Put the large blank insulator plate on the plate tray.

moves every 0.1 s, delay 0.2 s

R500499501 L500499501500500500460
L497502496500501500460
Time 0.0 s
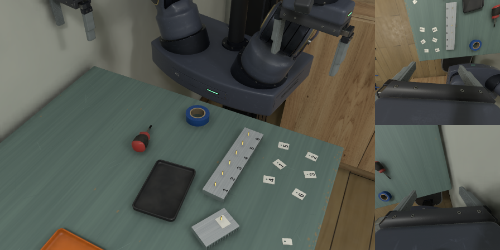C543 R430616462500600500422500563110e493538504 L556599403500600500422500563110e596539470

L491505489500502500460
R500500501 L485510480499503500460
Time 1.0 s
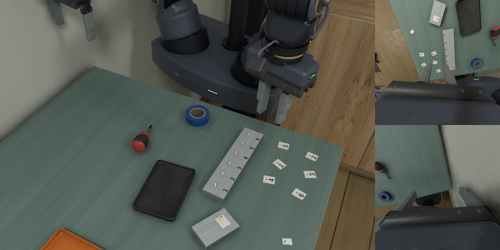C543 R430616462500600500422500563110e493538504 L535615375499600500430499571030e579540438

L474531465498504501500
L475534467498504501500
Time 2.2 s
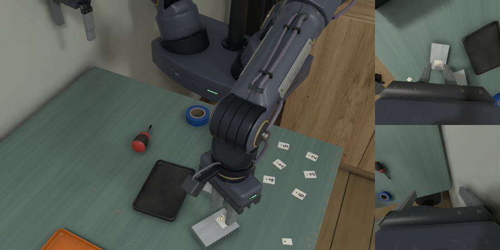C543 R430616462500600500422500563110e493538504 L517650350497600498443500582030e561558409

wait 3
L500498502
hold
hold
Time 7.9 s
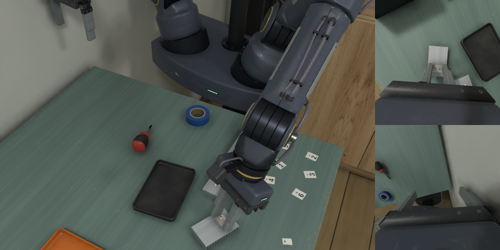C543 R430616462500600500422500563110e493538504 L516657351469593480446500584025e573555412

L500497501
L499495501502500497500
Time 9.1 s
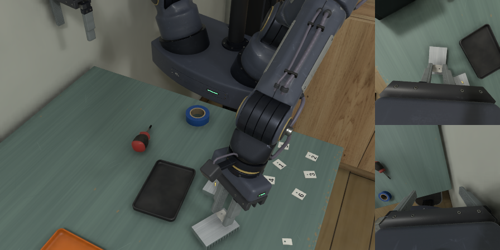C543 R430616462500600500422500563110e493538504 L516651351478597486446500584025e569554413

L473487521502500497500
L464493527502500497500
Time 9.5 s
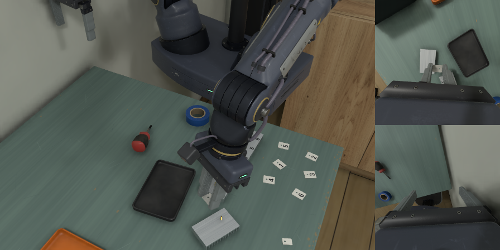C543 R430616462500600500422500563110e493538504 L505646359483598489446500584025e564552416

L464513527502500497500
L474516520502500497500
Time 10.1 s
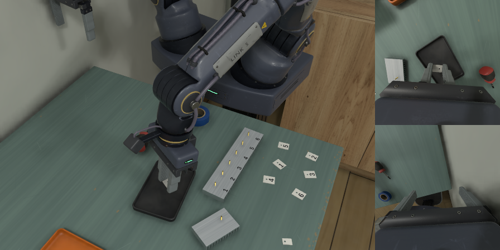C543 R430616462500600500422500563110e493538504 L489654371489599493445500584025e550555414

hold
hold
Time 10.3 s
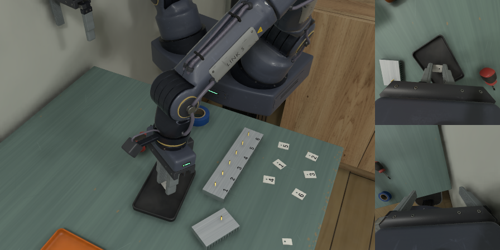C543 R430616462500600500422500563110e493538504 L489656371489599493445500584025e549556413

hold
L501504501
L501508501
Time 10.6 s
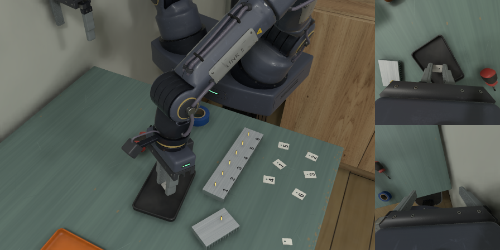C543 R430616462500600500422500563110e493538504 L488656371489599493445500584025e549556413

L501509501500500499500
L500506500
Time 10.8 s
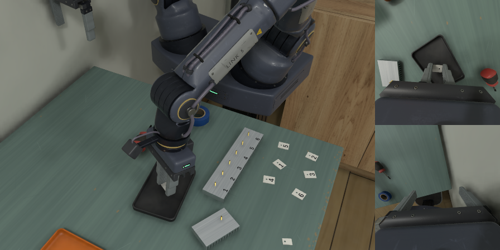C543 R430616462500600500422500563110e493538504 L489658371489599493446500584025e549556413

hold
L500500501
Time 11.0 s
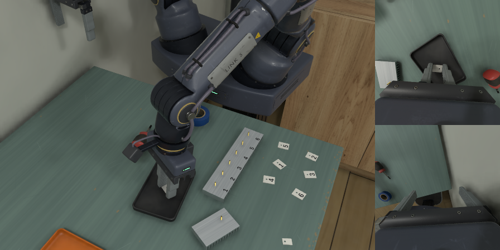C543 R430616462500600500422500563110e493538504 L489659371490599493446500584025e548557412

hold
hold
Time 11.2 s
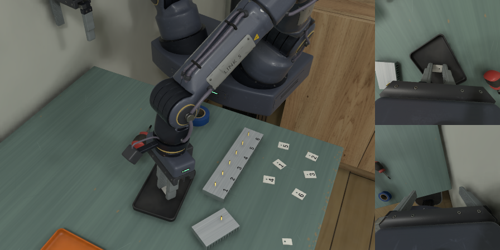C543 R430616462500600500422500563110e493538504 L489660371490599493445500584025e548557412

L500499501500500500510
L500499501500500500505
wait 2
L500498501500500500515
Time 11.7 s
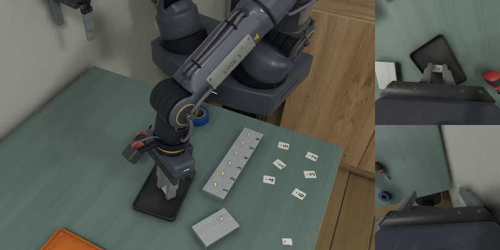C543 R430616462500600500422500563110e493538504 L488659371490599493445500584032e548557412

L500493501
L501485500500500500540
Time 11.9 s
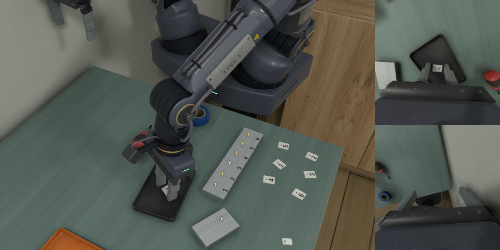C543 R430616462500600500422500563110e493538504 L488659371490599493445500584030e548557412

L504473499501500498540e509494504
L509463498503500496540
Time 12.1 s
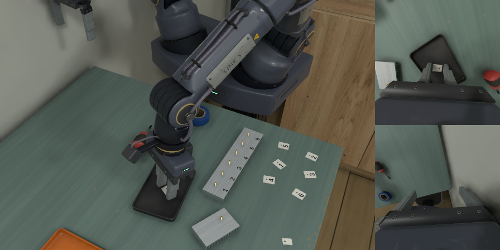C543 R430616462500600500422500563110e493538504 L488658371490599494445500584035e548556413

L515459495503500495540
L520463493503500495539
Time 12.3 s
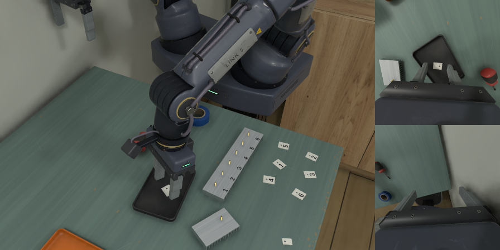C543 R430616462500600500422500563110e493538504 L489652371492600495446500584064e551555414

L520472493503500495500
L516482495503500496500
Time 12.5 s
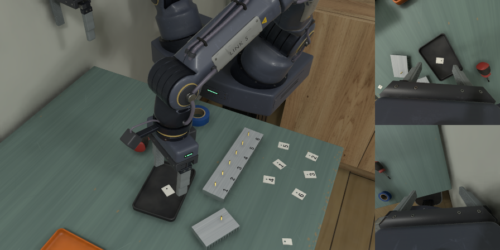C543 R430616462500600500422500563110e493538504 L493643370495600497446500584093e553553416

L509490497
hold
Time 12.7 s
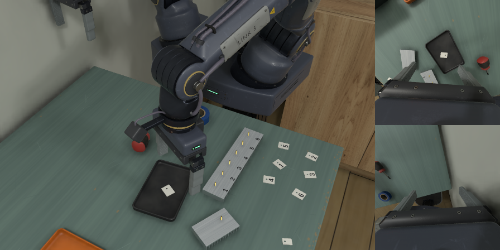C543 R430616462500600500422500563110e493538504 L497638368499600499446500584110e554552416

hold
hold
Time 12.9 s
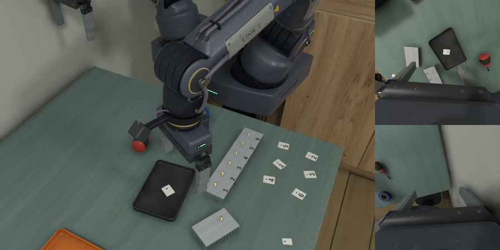C543 R430616462500600500422500563110e493538504 L498637367500600500446500584110e555552416

hold
hold
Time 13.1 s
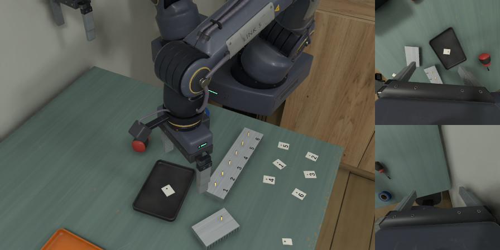C543 R430616462500600500422500563110e493538504 L498637367500600500446500584110e554552416

hold
hold
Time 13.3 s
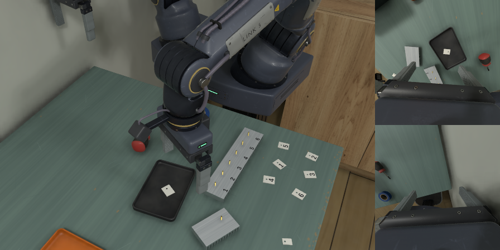C543 R430616462500600500422500563110e493538504 L498637367500600500446500584110e554552416

hold
hold
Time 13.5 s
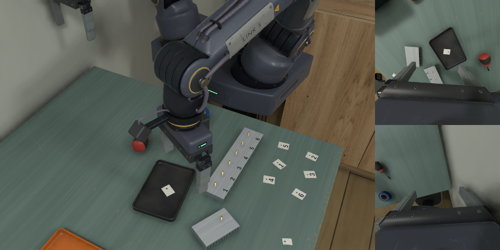C543 R430616462500600500422500563110e493538504 L498637367500600500446500584110e554552416

hold
hold
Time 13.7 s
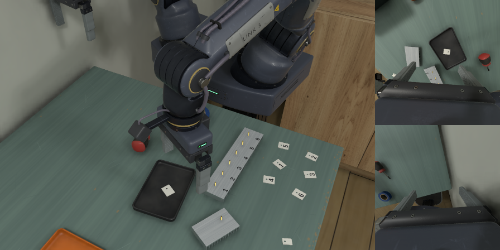C543 R430616462500600500422500563110e493538504 L498637367500600500446500584110e554552416

done
